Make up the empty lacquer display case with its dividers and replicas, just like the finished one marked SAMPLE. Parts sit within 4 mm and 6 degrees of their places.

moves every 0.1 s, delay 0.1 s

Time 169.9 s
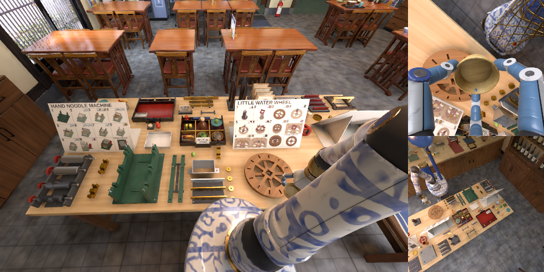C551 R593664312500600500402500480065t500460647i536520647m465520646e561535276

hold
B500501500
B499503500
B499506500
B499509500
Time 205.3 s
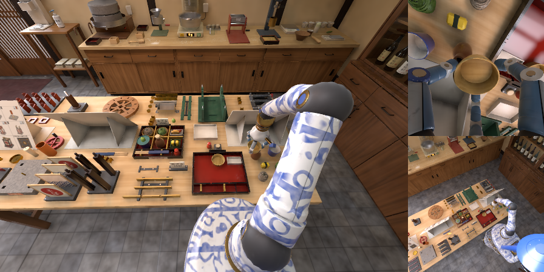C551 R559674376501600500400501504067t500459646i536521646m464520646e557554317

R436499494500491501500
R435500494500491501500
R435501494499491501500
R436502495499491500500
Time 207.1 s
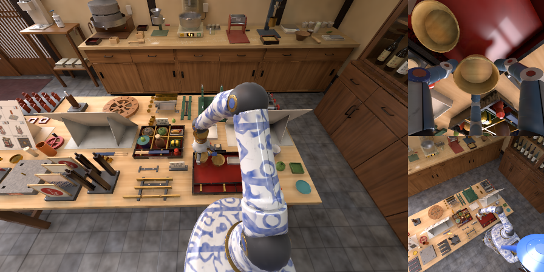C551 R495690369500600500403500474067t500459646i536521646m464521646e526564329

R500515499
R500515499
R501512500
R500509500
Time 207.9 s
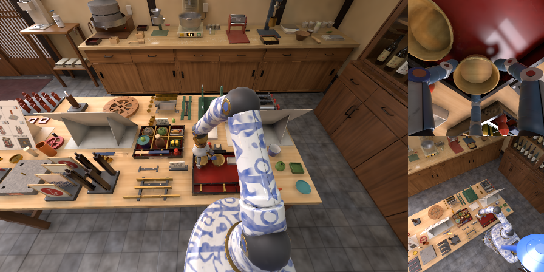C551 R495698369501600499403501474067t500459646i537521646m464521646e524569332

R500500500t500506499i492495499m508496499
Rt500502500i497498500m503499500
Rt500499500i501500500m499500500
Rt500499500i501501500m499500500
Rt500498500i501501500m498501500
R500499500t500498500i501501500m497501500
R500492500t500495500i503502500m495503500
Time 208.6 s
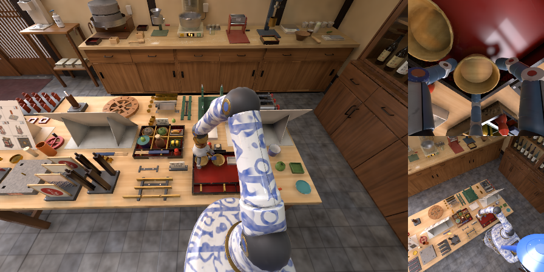C551 R495698369501600499403501474072t500456647i539522646m463522646e524569332

R500485500i503502500m494503500
R500482500m497502500
R500483500i501501500
R501490500
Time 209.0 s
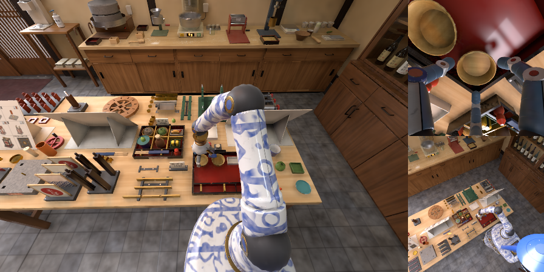C551 R495691369501600499403501474080t500452646i542524646m458524646e526564329

R500497500
hold
hold
hold
R499491498500501500500t500506500i495497500m505497500
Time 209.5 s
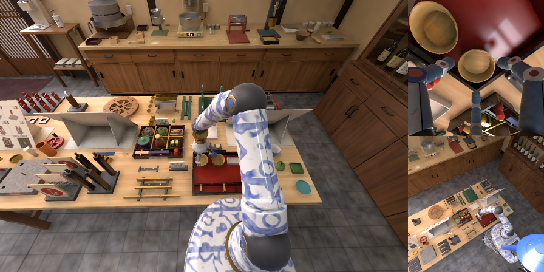C551 R495690369501600499403501474080t500452647i542524646m458524646e526564329

R497483496500504500500t500511500i490494500m510494500
R489482488501512500500t500512500i490494500m510494500
R480484480501520500500t500512500i490494500m510494500
R475488475500526500500t500512500i490494500m510494500
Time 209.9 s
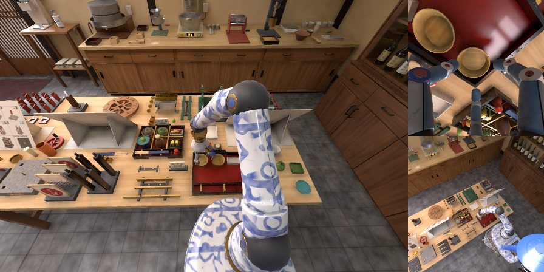C551 R492684365501600500401501487058t500464647i533519647m467519646e522557322

R474492473500529500500t500512500i490494500m510494500
R472495472500531500500t500505500i496498500m509495500
R471497471500531501500t500504500i495498500m504498500
R472498471500530501500t500502499i497499499m502499499
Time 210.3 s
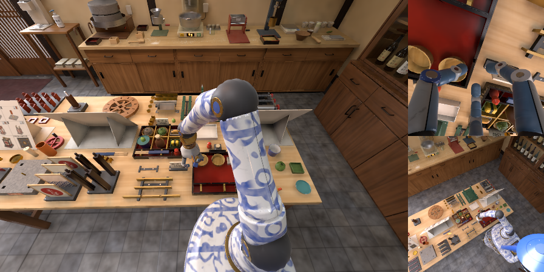C551 R480681353501600500405501532035t500475647i523513647m478512647e512553314

R472499471500530500500t500506498i493496497m505497497
R472500471500530500500t500501500i500499500m501500500
R472501471500531501500t500502499i497498499m504498499
R472502471500531501500t500505499i493496498m507496498e474500477
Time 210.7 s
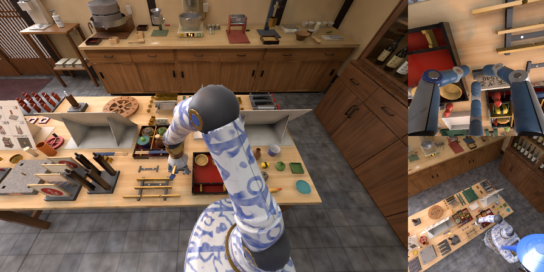C551 R467680340501600500430500572027t500479646i519511645m481511645e501552305

R472504471500530500500t500498501i501501501m499501501
R472507471500530500500i503502502m496502502
R473510472500530501500
R475516475501527501500
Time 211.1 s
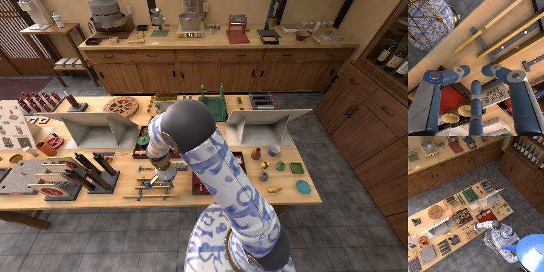C551 R455683327500600500471500596028t500478646i519511646m481511646e489554295

R480523479500522500500
R488524488500513500500
R496520496
R500511499
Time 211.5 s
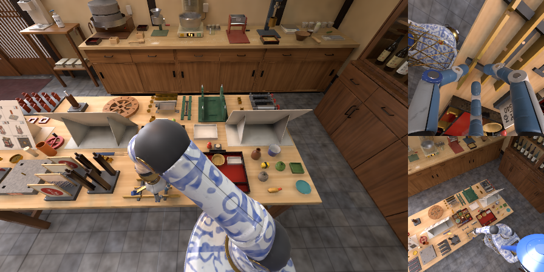C551 R448693319501600500498500600030t500477647i520512647m480512647e480561293

R501503500500500501500
hold
R500499500
hold
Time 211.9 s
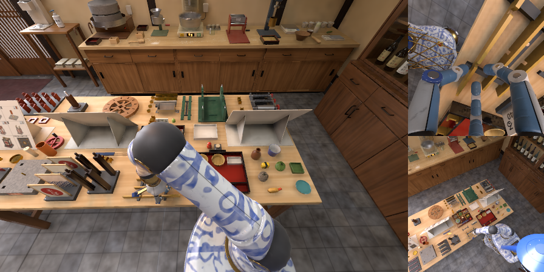C551 R448694319500600500498500600030t500477647i520512647m480512647e480561294

hold
R503505500
R506510500500501500500
R505513500
R502512501
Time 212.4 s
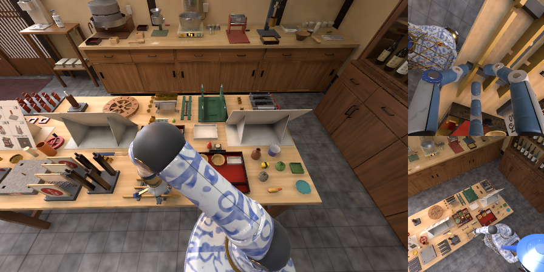C551 R449697319500600500499500600030t500477647i520512647m480512647e479563295

R501507501
R500502500
hold
Rt500503500i498498500m502499500
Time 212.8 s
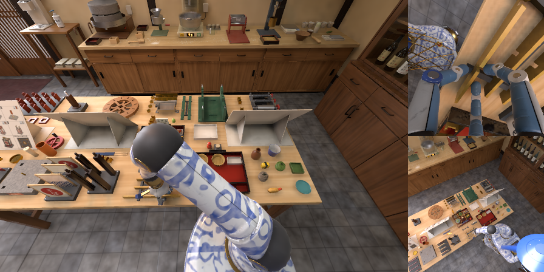C551 R449700319500600500499500600030t500477647i520512647m480512647e478564296

Rt500505500i496497500m504498500
Rt500505500i495497500
Rt500505500i495498500m504497500
Rt500505500i495498500m504497500
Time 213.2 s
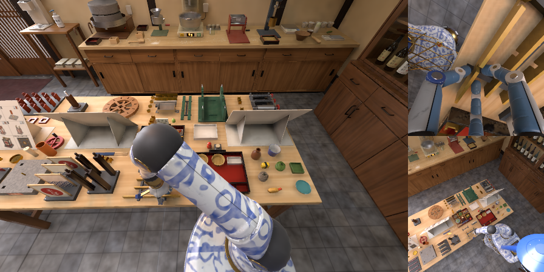C551 R449700319500600500499500600019t500483647i515509647m484509647e478564296

Rt500505500i495497500m504497500
Rt500505500i495497500m505498500
Rt500505500i495497500m505498500
Rt500500499i495497500m505497500
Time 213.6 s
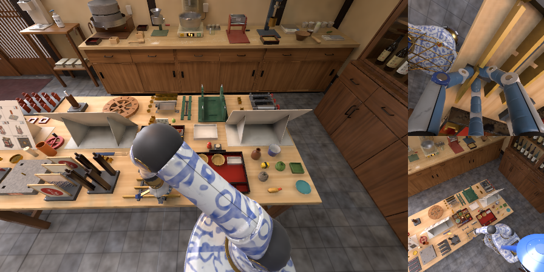C551 R449700319500600500499500600010t500488647i511507648m488507647e478564296

Rt500499499i494496499m500499499
Rt500502499m502498499
Rt500516493i484490488m516490489
Rt500527484i472483474m529483476
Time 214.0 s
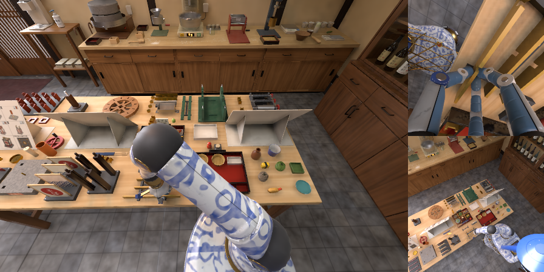C551 R449700319500600500499500600003t500488647i506505647m492505646e478564296

Rt500534476i465478462m535479465
Ri467478464m533479467
Rt500531477m533479466
Rt500531477i467478464
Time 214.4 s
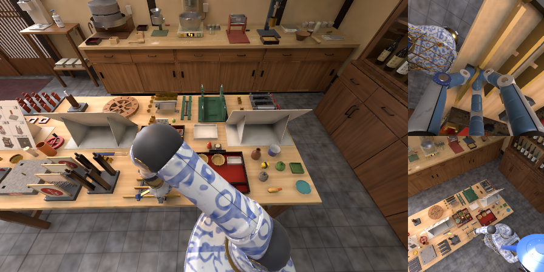C551 R449700319500600500499500600000t500490646i504505645m494505645e478564296

hold
hold
R500491500
R501479500
R503465501
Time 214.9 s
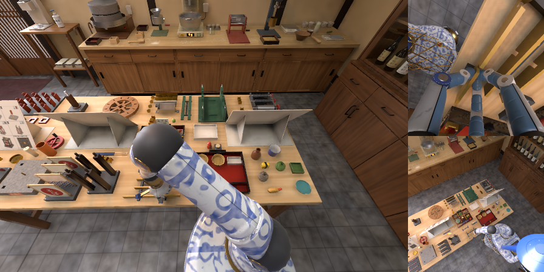C551 R449697319500600500499500600000t500490646i504505645m494505645e480561294

R507456503
R525462511
R545473519
R555484525
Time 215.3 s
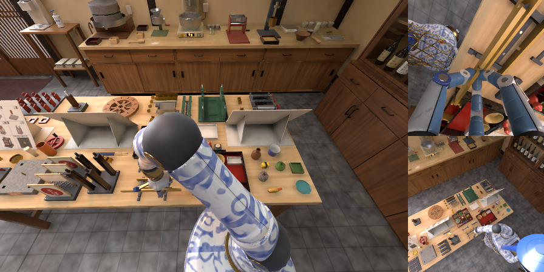C551 R457681323500600501499499600000t500490646i504505645m494505645e493549292

R558492526
R559497526
R559499526
R558499525
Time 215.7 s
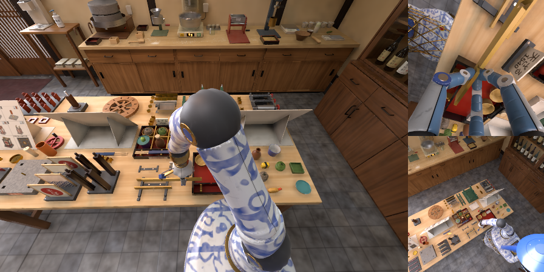C551 R483678335499600500499500600000t500490646i504505645m494505645e507545299

R559500525500499499500
R558500526
R557501526
R556503525
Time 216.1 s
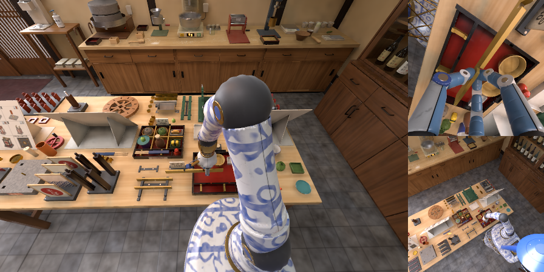C551 R509678346500600500498500600000t500490646i504505645m494505645e521545307

R554505523
R549510521500499500500
R541516518
R526519512
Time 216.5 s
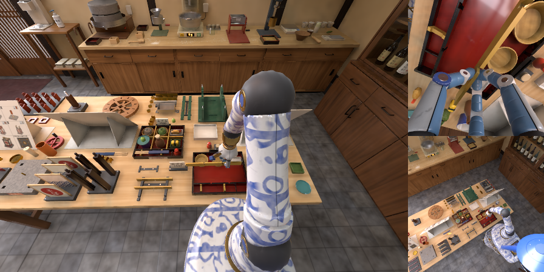C551 R532681356499600500497500600000t500490646i504505645m494505645e533549316

R511518505
R502510501
hold
hold
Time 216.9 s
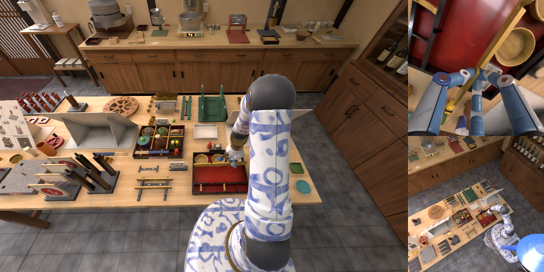C551 R536688359500600500497500600000t500490646i504505645m494505645e534553320

hold
R500500500
hold
hold
R498503501499500499500
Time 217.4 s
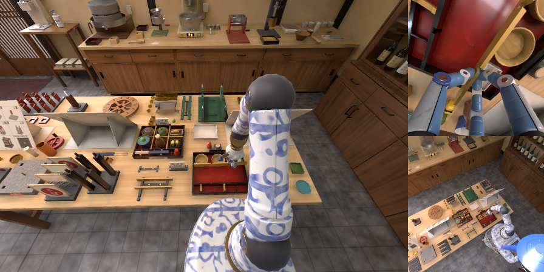C551 R536688359500600500497500600000t500490646i504505645m494505645e534553320

R496507501499501498500
R497508501
R499506500500500500500
R499505499
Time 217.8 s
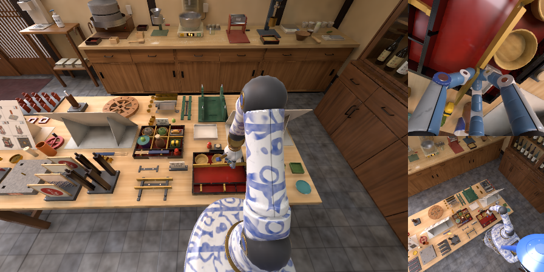C551 R535691359502600499498501600000t500490646i504505645m494505645e532555322

R498504500
R498504500
R499505500
R500506500500500501500
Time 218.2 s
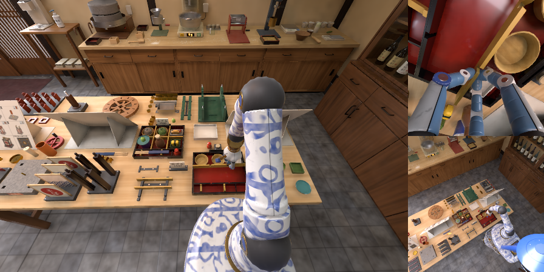C551 R535693359502600499498501600000t500490646i504505645m494505645e531557324

R500506500
R501506500500500503500
R502506500500500504500
hold
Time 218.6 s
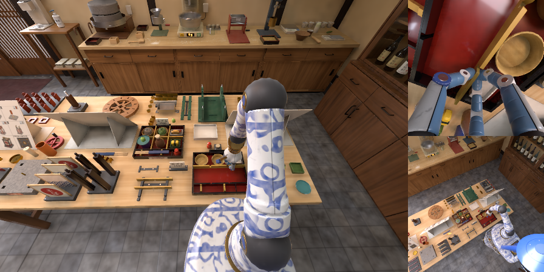C551 R535696359498600499498501600000t500490646i504505645m494505645e536559326

hold
Rm533479467
hold
hold
R500503500
